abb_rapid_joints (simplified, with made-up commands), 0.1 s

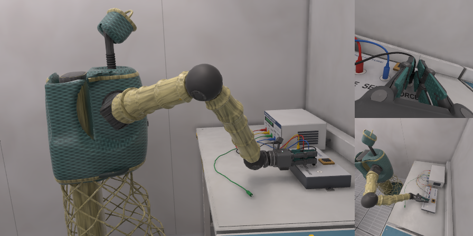R joints 125 54 16 115 -24 68 143, 822 -464 943, 99 -17 0, -17 -99 0, 12. Torso joints 598. Base. Camera 110 -1640 1441, 14 96 -24, 99 -16 -5
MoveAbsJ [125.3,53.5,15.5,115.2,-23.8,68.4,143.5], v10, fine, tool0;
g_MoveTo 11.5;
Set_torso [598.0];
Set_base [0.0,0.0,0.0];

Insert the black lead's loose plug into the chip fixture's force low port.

MoveAbsJ [124.2,53.4,15.7,114.6,-23.9,68.3,143.9], v50, fine, tool0;
g_MoveTo 0.0;
